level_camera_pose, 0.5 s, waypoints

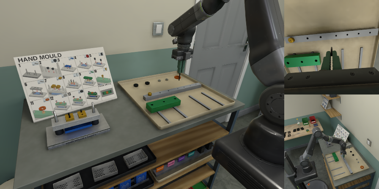R 224 340 913, 0 100 1, 89 -1 46, 4. Base. Camera 499, 1 48 88, 100 -3 0
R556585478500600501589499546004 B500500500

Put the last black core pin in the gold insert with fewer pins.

R517580449500600500589500546000
